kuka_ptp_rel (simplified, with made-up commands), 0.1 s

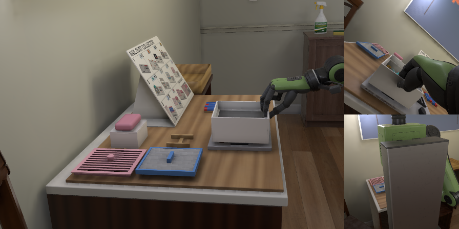R joints -36 13 113 -11 8, 353 -206 877, 48 -2 -88, 87 10 47, 0, tips 15 40 124, 23 54 125, 6 53 126, -11 43 56. Torso joints 838. Base. Camera 327 945 1238, 26 -92 -30, -97 -25 -6

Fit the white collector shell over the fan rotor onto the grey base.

PTP_REL {A1 0.11, A2 -0.29, A3 -0.45, A4 0.29, A5 -0.44}
